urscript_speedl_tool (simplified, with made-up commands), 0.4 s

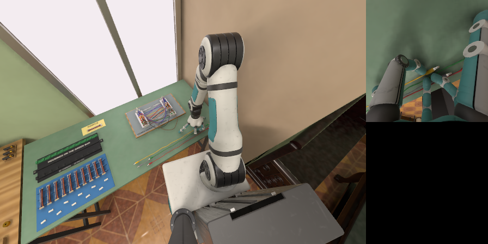R 92 827 446, 7 99 -13, 53 -15 -83, 16, tips 0 -16 132, 113 -37 129, 10 13 133, -10 13 133, -112 -37 129. Base. Camera 832, 0 85 52, 100 0 0

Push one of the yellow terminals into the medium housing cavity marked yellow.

speedl(in_tool([-0.002, -0.001, 0.013, 0.00, 0.00, 0.00]), a=5)
rq_move(236)
set_thumb([0.000, 0.009, -0.001])
set_index([-0.001, 0.000, -0.002])
set_middle([-0.005, -0.007, -0.002])
set_ring([0.005, -0.009, 0.000])
set_little([0.000, 0.003, -0.001])
set_base([0.000, 0.000, 0.000])
